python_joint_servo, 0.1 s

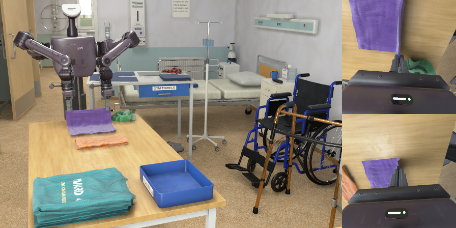R joints 111 20 -123 93 -63 16 71, 517 -96 956, 3 0 -100, -100 0 -3, 3. L joints 110 25 -124 94 -62 14 -113, 520 132 944, 4 0 -100, -100 0 -4, 3. Torso joints 760. Base. Camera 2743 -273 1530, -90 33 -27, 35 94 0
right.servo_j([1.937, 0.348, -2.153, 1.616, -1.092, 0.287, 1.246])
right.gripper.move(0.003)
left.servo_j([1.916, 0.444, -2.168, 1.635, -1.088, 0.246, -1.972])
left.gripper.move(0.003)
torso.move(0.760)
base.move(0.000, 0.000, 0.000)

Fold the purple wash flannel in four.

right.servo_j([1.935, 0.321, -2.169, 1.540, -1.070, 0.288, 1.209])
right.gripper.move(0.000)
left.servo_j([1.910, 0.414, -2.174, 1.565, -1.075, 0.241, -2.004])
left.gripper.move(0.000)
